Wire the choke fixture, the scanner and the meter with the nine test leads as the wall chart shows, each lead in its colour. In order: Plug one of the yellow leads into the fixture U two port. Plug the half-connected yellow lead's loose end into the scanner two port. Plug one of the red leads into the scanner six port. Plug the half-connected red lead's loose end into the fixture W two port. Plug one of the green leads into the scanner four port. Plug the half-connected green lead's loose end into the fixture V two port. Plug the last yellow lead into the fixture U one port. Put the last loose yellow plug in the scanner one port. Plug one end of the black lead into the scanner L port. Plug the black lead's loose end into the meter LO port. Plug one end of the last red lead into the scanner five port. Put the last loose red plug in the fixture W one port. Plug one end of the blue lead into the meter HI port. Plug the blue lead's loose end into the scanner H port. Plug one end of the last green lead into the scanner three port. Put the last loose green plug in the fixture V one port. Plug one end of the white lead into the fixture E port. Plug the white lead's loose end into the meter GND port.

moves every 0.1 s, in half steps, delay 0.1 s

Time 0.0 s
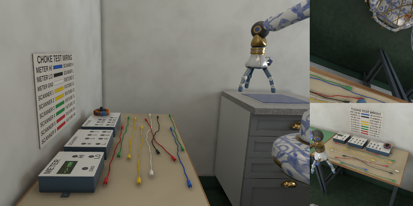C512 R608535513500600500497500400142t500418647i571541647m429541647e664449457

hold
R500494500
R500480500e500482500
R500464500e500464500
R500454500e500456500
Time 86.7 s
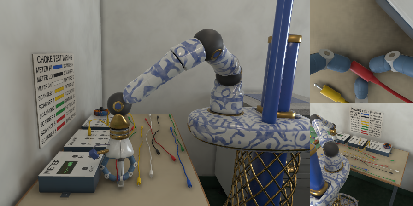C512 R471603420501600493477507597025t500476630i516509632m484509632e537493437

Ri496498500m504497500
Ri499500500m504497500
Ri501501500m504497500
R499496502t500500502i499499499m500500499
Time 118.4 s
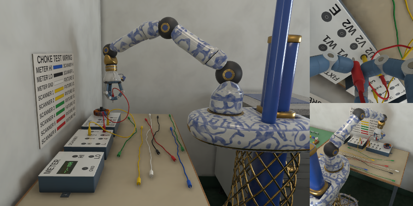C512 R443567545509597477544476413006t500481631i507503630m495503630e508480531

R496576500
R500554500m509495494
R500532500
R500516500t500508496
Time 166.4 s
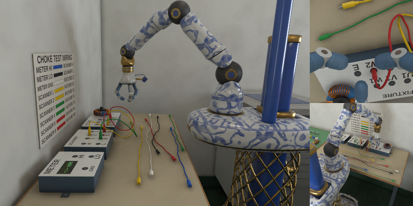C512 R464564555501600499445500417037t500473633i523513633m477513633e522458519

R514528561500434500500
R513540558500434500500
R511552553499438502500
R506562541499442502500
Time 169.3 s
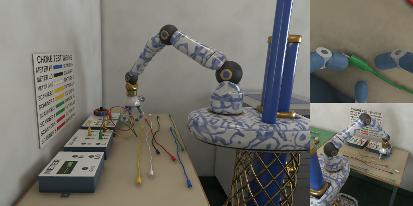C512 R466599577501600499528498404037t500473633i523513633m477513633e513479542

R500510500
R500510500
R500510500
R500510500
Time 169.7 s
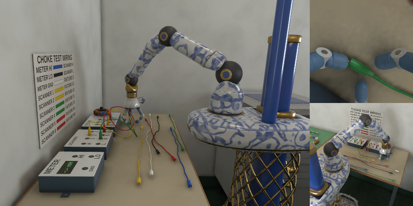C512 R466601577501600499528498404037t500473632i523513633m477513633e513481543

R500510500
R501512498t500499501
R500498500
R500498496
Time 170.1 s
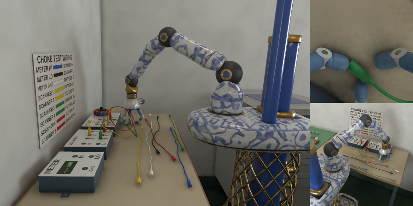C512 R466601577501600499528499404037t500473632i523513633m477513633e513481543

R501500498
R501500498
Rt500500501
hold
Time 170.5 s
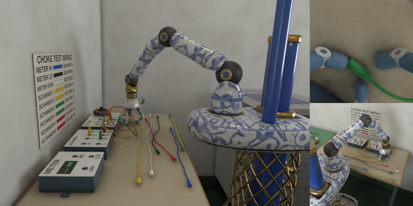C512 R466601577501600499528499404038t500472633i523513633m477513633e513481543

Ri499500500m501500500
R499504497502504501500t500505500i495498500m504498500
R498506495505508503500
R496508494505508503500t500505500i495497500m504497500
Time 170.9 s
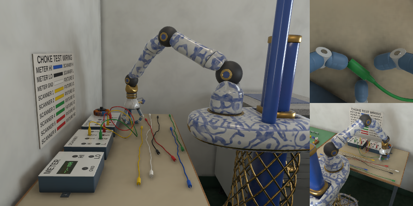C512 R466601577500600501525501403032t500474633i520512633m480512633e512480542

R496508496504510502500t500499500i496497500m504497500
R497510496504510500500i496497500m504498500
R499510497506510501500i495497500m505498500
R499508497506508501500i495497500m505498500
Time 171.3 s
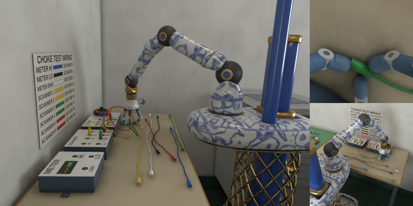C512 R465602576499600505518506402024t500476630i516509633m484509633e511480539

Ri498499500m504497500
Ri500500499m504497500
Rm504497500
Rm505498500
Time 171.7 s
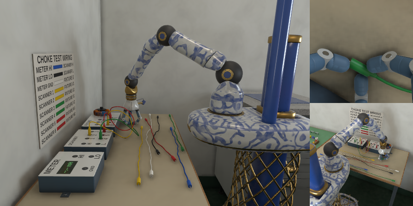C512 R465602576499600507517507402020t500476630i515508633m489506633e510480537

Rm505498500
R502500501t500500503i498500499m501500499
R502490501
R502482501
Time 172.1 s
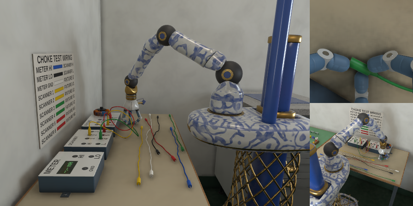C512 R465601576499600507517507402019t500475632i515508633m490506633e511479537

R502476501
R500482500
hold
R499498502
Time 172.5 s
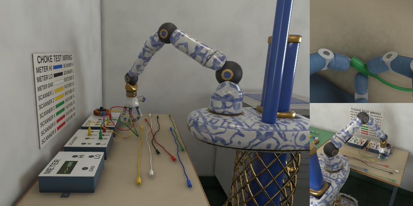C512 R465598576499600507517507402019t500476632i515509632m490506633e512477537

hold
hold
R501508498
R501516498
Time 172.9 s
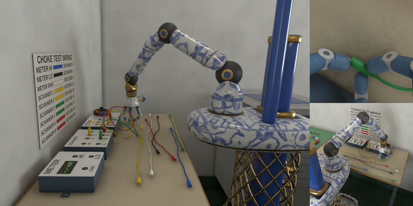C512 R465599576499600507517507402019t500476632i515509632m490506633e512478537

R500518500
R499516502
R500512500t500499500i501501500m497502500
Rt500498500i506503500m491505500
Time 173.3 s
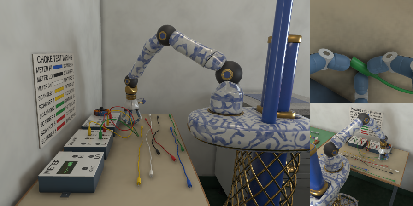C512 R465602576499600507517507402019t500476632i514509632m489506633e511480538

Rt500497501i509505500m488507500
Rm489506500
Rt500498501
Rm497502500
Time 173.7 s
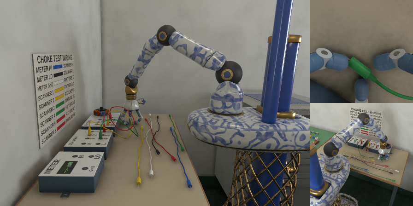C512 R465602576499600507517507402036t500473632i523513632m478513633e511480538

Rt500499501
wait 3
Rt500500501
hold
hold
R500500500
R501494498498498499500
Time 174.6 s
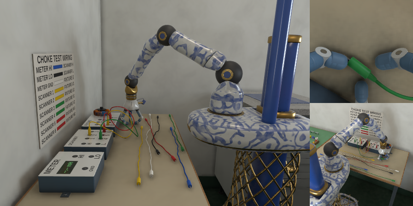C512 R465602576499600507517507402038t500473633i523514632m477514633e511480538

R501488498496496498500
R502478496494494499500
R504470496492490498500t500501499
R504468496492488498500
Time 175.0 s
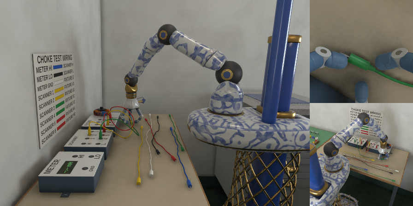C512 R465598575500600504520504402038t500472633i523514632m477514633e513477539

R503468495492490498500
R502474496494492499500
R501484498496496500500
R503494499
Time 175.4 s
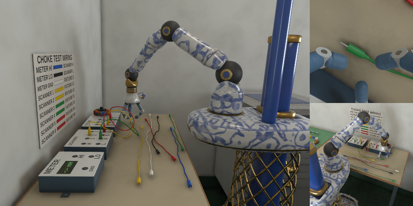C512 R466592574500600499527499404038t500473632i523514632m477514633e516474541

hold
R500498500
hold
R500500500
R499504502
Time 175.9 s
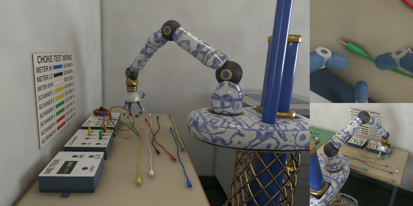C512 R466592574500600498527498404038t500473632i523514632m477514633e516474541

R498508504497502501500
R498510504497504501500
R501508503499504502500
R501508503498504504500
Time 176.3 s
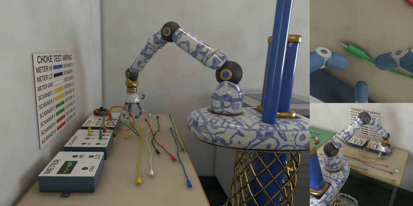C512 R466594575499600497525497403038t500473632i523514632m477514633e516475542

R500508504
R498508504497502501500
R499508502497504501500
R501510503498504504500
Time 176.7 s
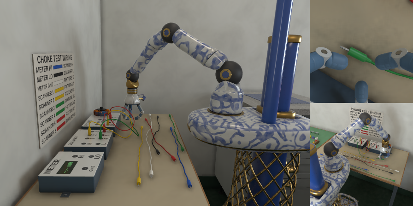C512 R466595576498600495523496403038t500473632i523514632m477514633e516477544

R500510504498504504500
R498508504
R498508504499502502500
R499510502499502502500
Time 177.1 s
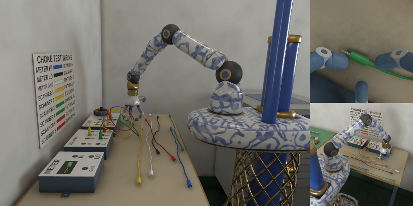C512 R465598576496600494521495402038t500473632i523514632m477514633e516478546

R500510500
R500510500
R500510500
R500510500
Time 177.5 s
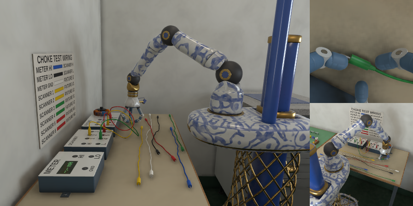C512 R465600577496600494520495402038t500473632i523514632m477514633e516480546

R501510498
R500510500
R500512500
R500498500t500499502
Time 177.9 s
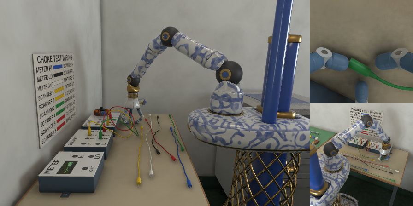C512 R465602577495600494520495402037t500474630i523514632m477514633e515481547

Rt500498503
hold
hold
Rt500499501
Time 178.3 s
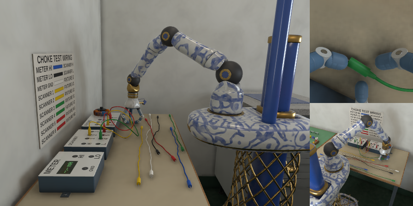C512 R465601577496600494520495402038t500473633i523514632m477514633e515480547

hold
R501502498501500498500t500503500i497498500m503498500
R501506498509500496500t500505500i496498500m504497500
R498508499515502492500i496498500m504497500
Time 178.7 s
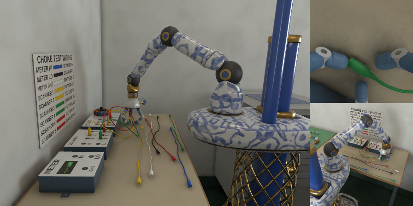C512 R466601577497600497520498402034t500474632i522513632m479512633e514480545

R499508497512502495500t500499500i496498500m504497500
R500508496507500499500i496497500m505498500
R501508498506500501500i496497500m505498500
R501506498506502501500i496497500m505498500
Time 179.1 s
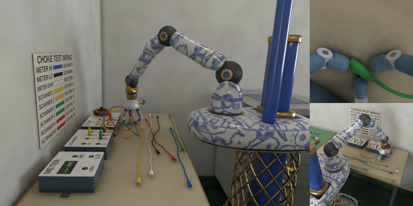C512 R465602577499600504519505402027t500474631i517510633m484510633e512480540

R501504498504502500500i496498500m504497500
Ri496498500m504497500
Ri498499500m504497500
Ri501500500m505497500
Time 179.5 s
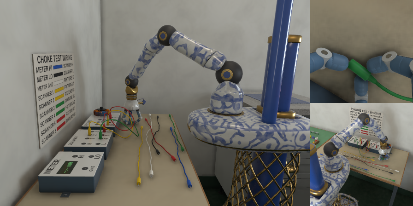C512 R465602577498600507518507402021t500474631i514508633m488506633e511480539

Ri501501500m505497500
Rt500502501i498499499m501500499
R501494498m499501499
R501484498m499501498
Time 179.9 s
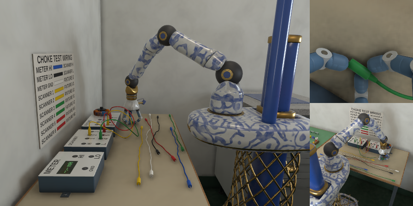C512 R465602577499600507518507402020t500474632i514508633m490506633e511479539

R502478501
R502478501i499500500
R500486500
hold
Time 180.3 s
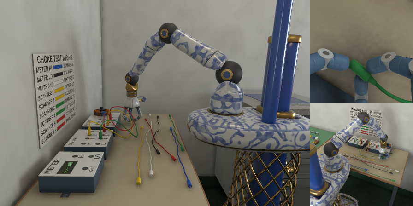C512 R466598577499600507519507402019t500475632i514508633m489506632e513477538

hold
R499496502t500502499i497499498m503498499
R499492502t500508496i489495493m510494493
R500490500t500514492i482490485m518490486
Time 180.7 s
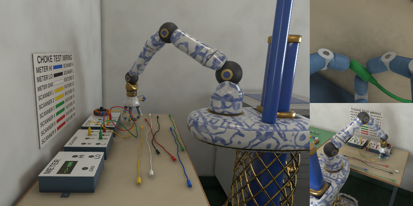C512 R465597577499600506519507402017t500476632i512507632m490505632e513476538

R501490498t500517489i478488480m522488480
R500490500t500514491i482490484m518491485
R500490500t500512494i485491489m515493489
R500490500t500510496i487492492m512495492
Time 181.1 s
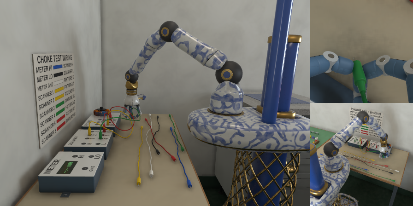C512 R465595577499600506519507402005t500482630i507504629m495501628e514475538

R500492500t500510495i488492491
R500494500t500509495i489493492m511496492
R500498500t500508495i491494493m509496493
Rt500507496i493495494m508497494
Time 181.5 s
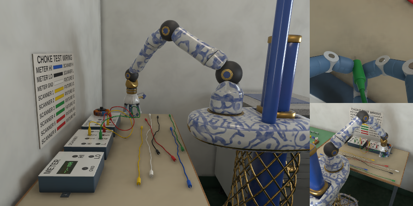C512 R465594577499600506519507402005t500481631i506505630m495501630e514474538

Rt500506496i493495495m507497495
Ri494496496m507498496
R500498500t500505497m506498496
R500488500i495496496
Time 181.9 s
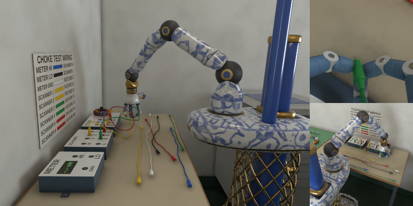C512 R465594577499600506519507402005t500481631i506505630m495501630e514474538

R500474500
R500454500
R500436500
R501418498498496499500
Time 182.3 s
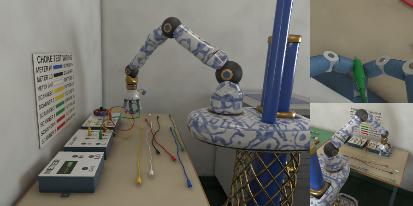C512 R465584577498600507519507402005t500481632i506505630m495501630e518469536

R498406495496494496500
R492402485494492495500t500506496i493495495m507497495
R481410470493490496500t500507495i492494493m508496493e515474479
R470426449491490496500t500508495m509496493
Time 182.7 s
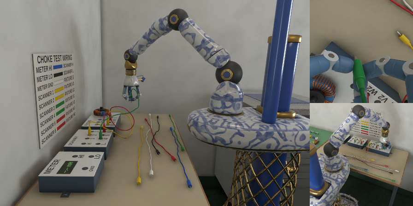C512 R463563573500600503525503403005t500481632i506505630m495501630e524461532

R460446433491490496500t500510495i490493493m511495493
R455468421491488496500m511495493
R453486416491488496500
R450500412491488496500t500508495i491494494m509496493
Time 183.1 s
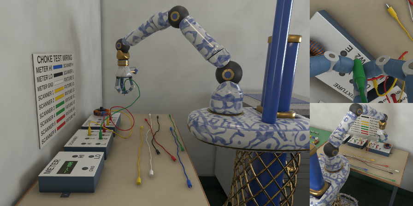C512 R454555556503600497533496406005t500482632i507505631m496501630e521461527

R450512412491488496500t500507496i493495495m508497495
R456532419490490497500
R461552431492490498500i493494495
R471574452494490499500i492494494m508496494
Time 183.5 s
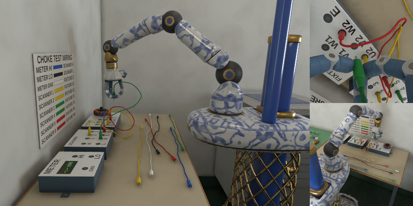C512 R444562539507599491541489409005t500482632i507505631m496501631e513469523

R482586469494492499500t500508494i491494493m509496492
R494580486496496500500t500509494i490493492m511495492
R499566497t500510494i489493492m511495491
R500544500i488492492m511495492
